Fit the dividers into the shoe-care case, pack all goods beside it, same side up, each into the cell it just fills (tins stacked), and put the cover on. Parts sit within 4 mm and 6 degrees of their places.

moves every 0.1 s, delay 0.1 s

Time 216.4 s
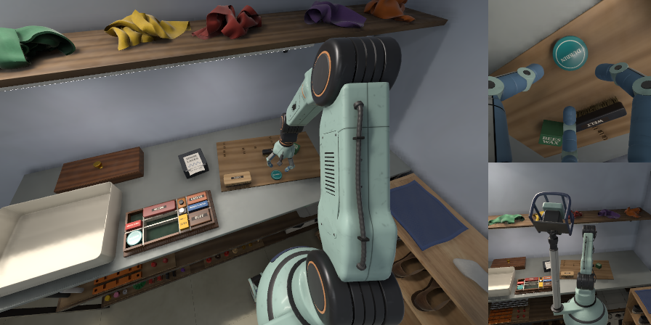C553 R542667376500600500436500577068t500458647i536521646m464521646e544533325 E481553

R495537489
R497529493
R499519497
R500510499
hold
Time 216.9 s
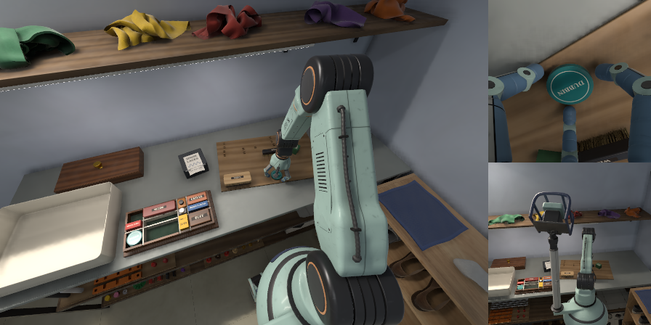C553 R541682372500600499436500577068t500458647i536521646m464521646e542541332 E481553

hold
Rt500505500i496498500m504498500
hold
Rt500505500i496498500m504498500
Rt500505500i496498500m504498500
Rt500505500i496498500m504498500
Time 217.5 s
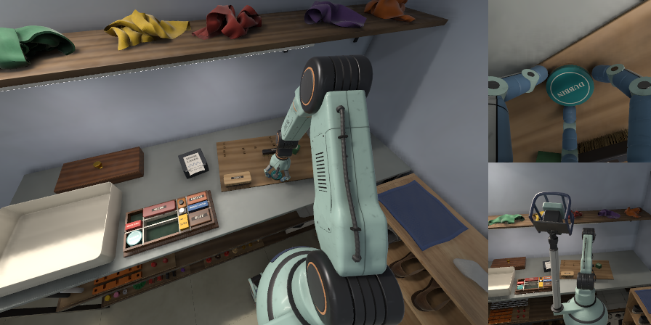C553 R541682372500600500436500577058t500463647i533519646m468519646e542542332 E481553

Rt500505500i496498500m504498500
Rt500501500i499499500m501499500
Rt500505498i493496498m507496498
Rt500510497i487492496m513492496
Rt500512496i484491494m516491494
R500498500i485491495m515491495
R500490500
R499480500
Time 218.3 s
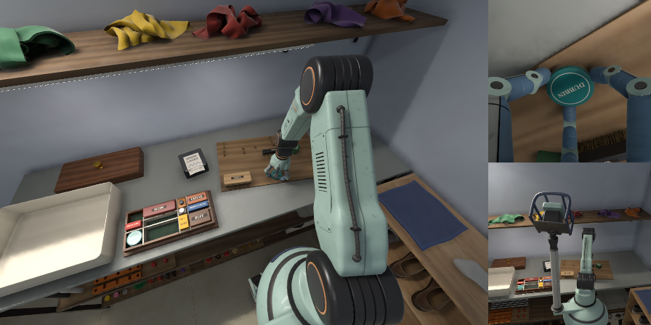C553 R541682372500600500436500577051t500467646i530517646m471517646e542542332 E481553

R496469498
R489465494
R472474485500502500500
R456487477500503500500
R447494474500504500500
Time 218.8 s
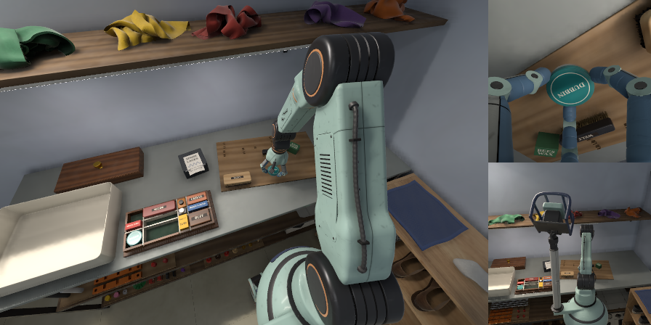C553 R532667368500600500438500578051t500467646i530517646m471517646e539531323 E481553

R445498472499504501500
R446500472499504501500
R447500472500504501500
R446500472500504501500
R446500472499504501500
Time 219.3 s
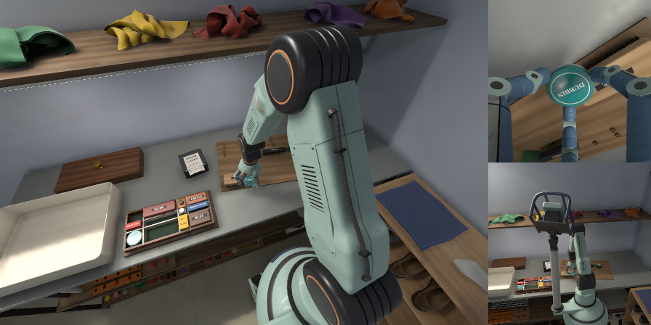C553 R503666352500600500444500583051t500467646i530517646m471517646e523527315 E481553

R445500472499504501500
R445500472499504501500
R445500471499504501500
R446500472500504501500
R447500472500504501500
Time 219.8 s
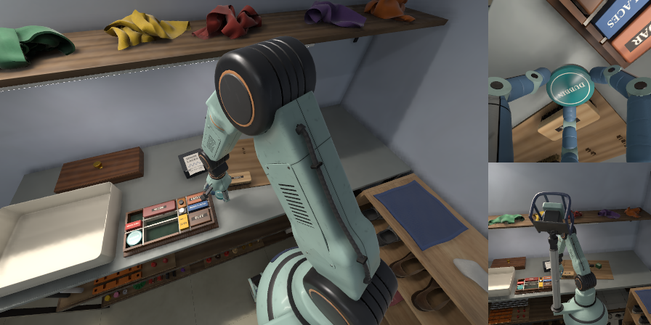C553 R473666337500600500450500587051t500467646i530517646m471517646e507528306 E481553

R446500472499504501500
R446499473499503500500
R446500472499503500500
R447500472500504501500
R447500472500504501500
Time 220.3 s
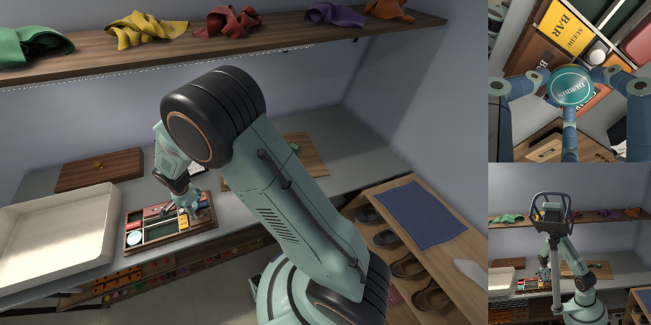C553 R444666321501600500457501590051t500467646i530517646m471517646e491533297 E481553

R446499472500504501500
R446499472499504501500
R446500472499504501500
R446500472500504501500
R447499472500504501500m515493495
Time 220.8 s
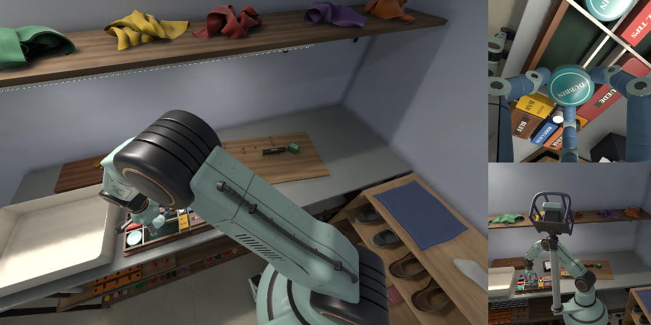C553 R414666306500600500464500593051t500467646i530517646m471517646e477543287 E481553

R451499474500503501500
R463500481500502501500
R475500487500502501500
R488500494
R497500499
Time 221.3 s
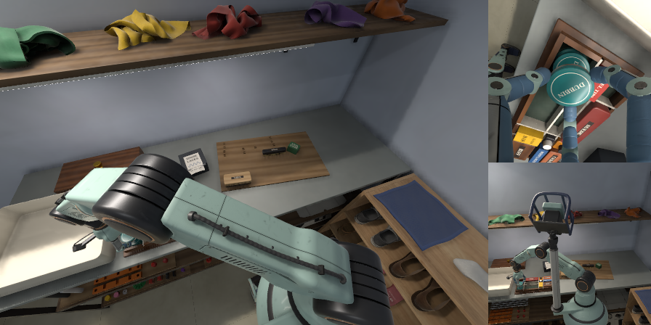C553 R394666295500600500469500595051t500467646i530517646m471517646e466556280 E481553

hold
hold
R500506500
R499512500
R499515500
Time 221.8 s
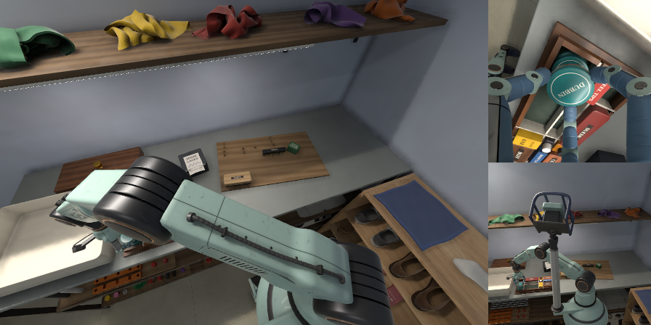C553 R394668295500600500469500595051t500467646i530517646m471517646e465557279 E481553

R500514500
R500508500
R500502500500500500500
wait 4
R501501501
R501503501
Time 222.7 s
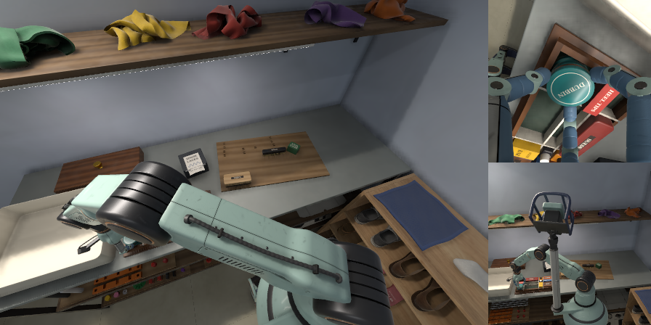C553 R394672295500600500469500595051t500467646i530517646m471517646e464560280 E481553

R500504500m514491495
R500504500
R500503500
R500502500
hold
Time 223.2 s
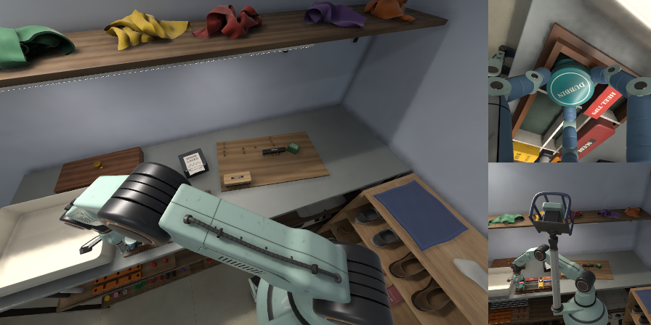C553 R394674295500600500469500595051t500467646i530517646m471517646e464561280 E482553

hold
Rt500506499i492496498m507496498
Rt500499500i499500500m501500500
Rt500498500i502501500m498501500
Rt500497500i502501500m498501500
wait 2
R500494500t500495500i503502500m496502500
R500483500
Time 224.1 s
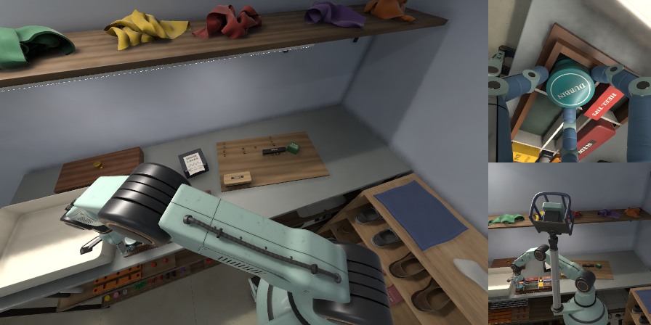C553 R394674295500600500469500595057t500464646i532519646m468518646e464562280 E482553

R509477506i503502500
R524475517500501500500m498501500
R537481528500502500500t500489500i510506500m490506500
R546490534500502499500t500486500i513507500m487508500
R550497537500502499500t500488500
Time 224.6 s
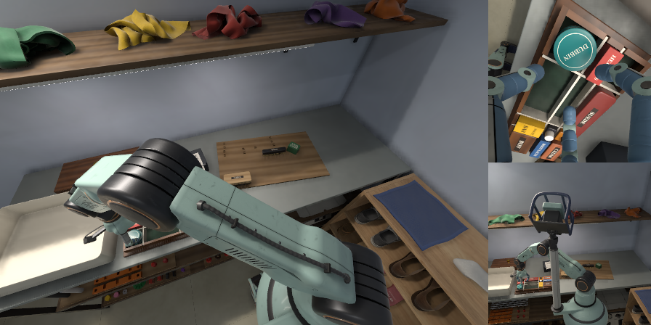C553 R403664302499600500470500595070t500456647i537522646m463521646e471549283 E482553

R551499537500502499500
R551499537500502499500m498501500
R552499538500502500500
R551499538500502500500
R551499538500503499500
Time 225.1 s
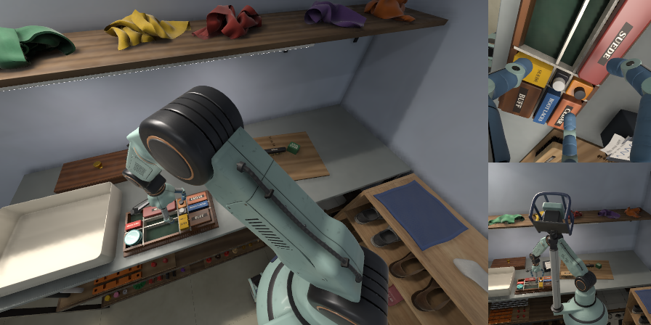C553 R431663322499600500474500596094t500445647i548527646m452528646e486537295 E482553

R551499538
R550499537501502499500
R551499538501502499500
R551499537500502499500
R551499537500502499500
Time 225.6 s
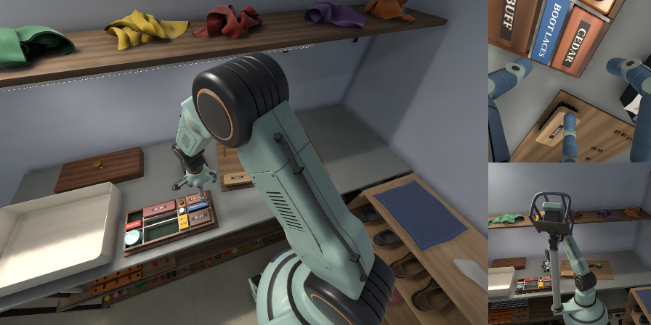C553 R459662343499600500478500598094t500445647i548527646m452528646e500532306 E481553

R552499538501503500500
R550499537
R550499537500502499500
R542500531500502499500
R530500522
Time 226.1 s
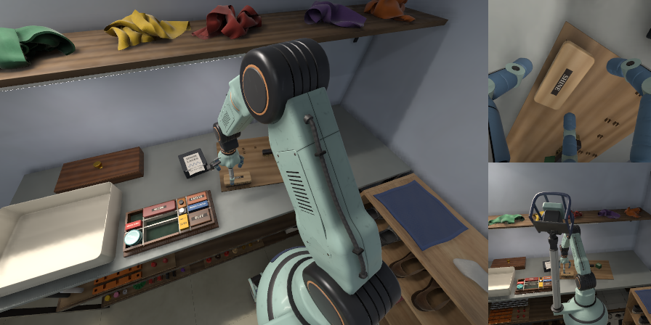C553 R487662364499600499482501598094t500445647i548527646m452528646e515532316 E481553

R518499513501501499500
R507499505
R501500501
hold
hold
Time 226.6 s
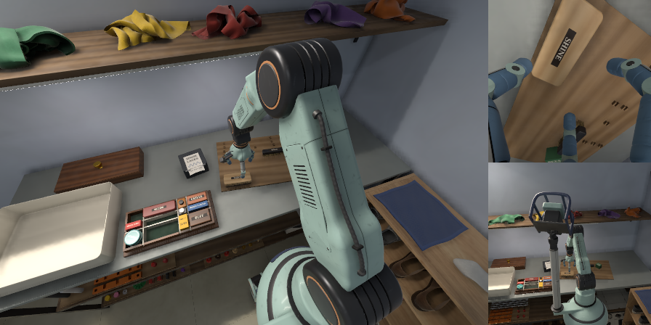C553 R496661370500600500483500599094t500445647i548527646m452528646e520532319 E481553

R495508497
R491518493
R489527491
R490531492
R494526495
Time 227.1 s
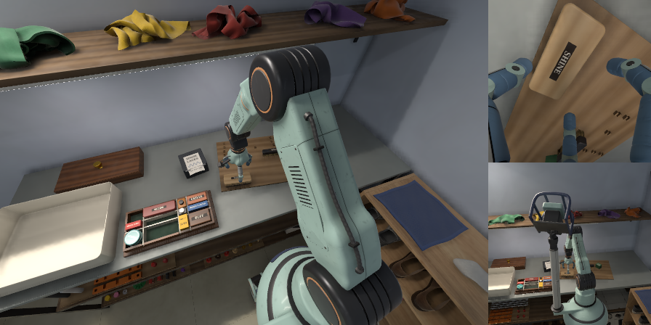C553 R493668368500600500484500599094t500445647i548527646m452528646e517536321 E482553

R498516498
R500508500
hold
hold
hold
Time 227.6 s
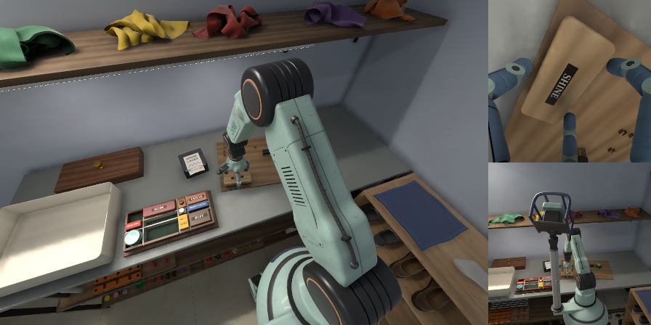C553 R491677367500600500483500599095t500445647i548527646m452528646e514541324 E481553

Rt500506500i495497500m505497500
hold
hold
Rt500505500i495498500m505497500
Ri495498500
Rt500505500i496498500m504497500
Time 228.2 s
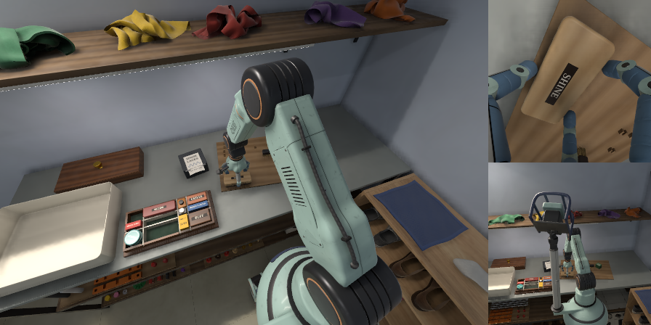C553 R491677367500600500483500599082t500451647i543525646m457525646e514541324 E481553

Rt500499500i496497500m504497500
Rt500501500i499499500m501499500
Rt500506499i494495499m506496499
Rt500513498i489492498m511493498
Rt500515498i486491497m514491497
Rm510491498
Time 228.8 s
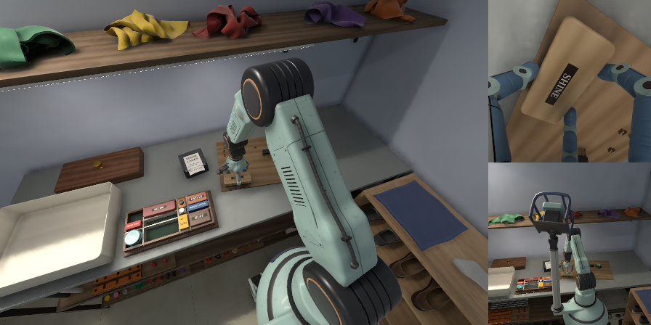C553 R491677367500600500483500599071t500453646i536522646m464522646e514541324 E481553

R500495500t500517497i491490498m508489498
R500486499t500516497i495489498m506489498
R498475498i496488498m505489498
R495466496
R486469487499499500500i497487498m504487498
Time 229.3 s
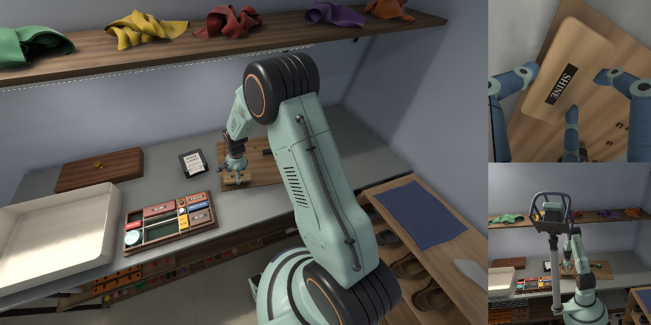C553 R491671366500600500483500599064t500454647i530521646m469521646e515537321 E482553

R471479476499498500500
R459489468500497500500m503487498
R455496464
R454499462499498500500i498488498m501488498
R454499462499497500500
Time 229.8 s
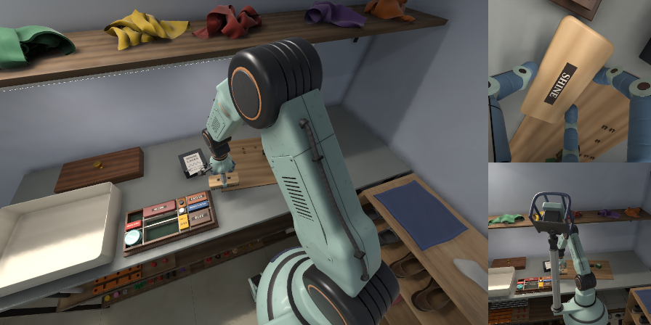C553 R475661353500600500480500598064t500453647i530520646m469520646e509530310 E482553

R454499463499497501500
R453500463499498501500i499488498m501488498
R453500463500498501500
R454500463500497501500
R455499463499497500500
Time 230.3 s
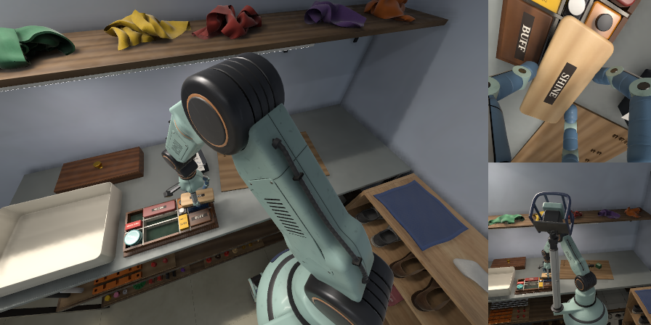C553 R449661332500600500476500597064t500452647i530520646m469520646e495531300 E481553

R454499462499497500500
R455500463
R455500464500498501500
R462499470500498501500
R475499479499498501500
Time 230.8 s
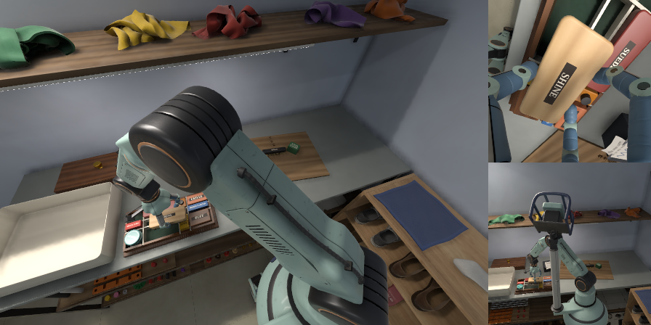C553 R424660312500600500471500596064t500452647i530520646m469520646e482537289 E481553

R485499488
R495500496
R499500499
hold
hold
